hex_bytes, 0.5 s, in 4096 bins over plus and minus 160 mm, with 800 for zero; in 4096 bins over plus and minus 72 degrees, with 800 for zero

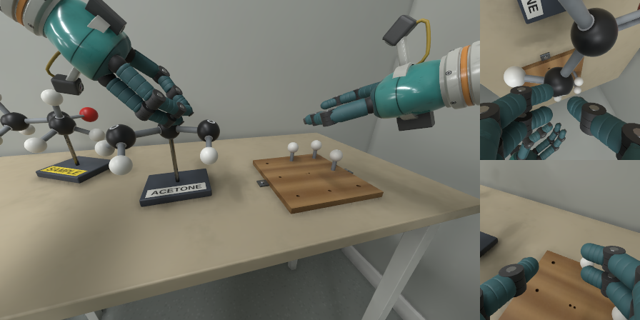R 145 55 324, -52 36 78, 78 -17 60, 38, tips 0 -28 145, 12 27 147, -12 27 147. L -94 38 287, 63 67 39, -14 -40 91, 12, tips 0 15 145, 12 -14 146, -12 -14 146. Base. Head 2 24. Camera 1031, 0 40 91, 100 0 0

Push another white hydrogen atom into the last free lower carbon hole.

382B6380880B84A8F5B2E800800800800800800800800800800800800800800800E73800800800800800800800800800800800800800800
